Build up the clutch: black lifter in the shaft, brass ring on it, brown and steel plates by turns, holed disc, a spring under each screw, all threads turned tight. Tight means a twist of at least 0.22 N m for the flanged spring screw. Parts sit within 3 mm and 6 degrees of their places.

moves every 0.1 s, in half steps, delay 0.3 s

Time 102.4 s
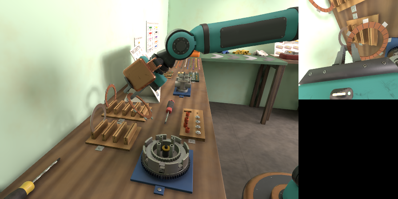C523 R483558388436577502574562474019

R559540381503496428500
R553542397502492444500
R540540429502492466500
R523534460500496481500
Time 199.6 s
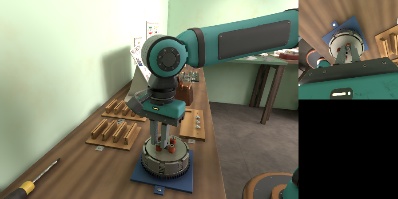C523 R507576347500600500419500559017

hold
hold
hold
R502496501500458500510
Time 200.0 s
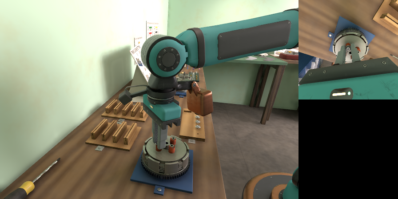C523 R507576347500600500458500591017

R502496501500416500505
R502496501500386500500
R503498499500380500500
R504498500500378500500
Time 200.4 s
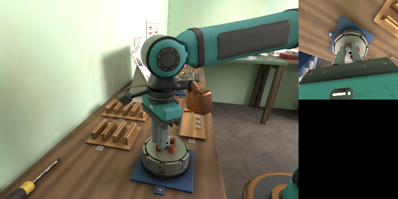C523 R507576347500600500447500585025

R504498500500378500500
R503498502500378500500
R502496501499378502500
R502496501499378502500
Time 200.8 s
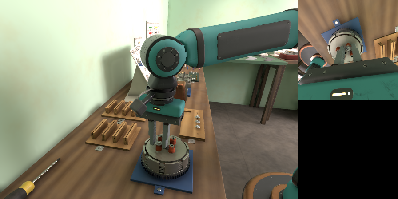C523 R507576347500600500404500528022

R502496501499378502500
R503498502500380500500
R502498501500386500500
R502498501500420500500
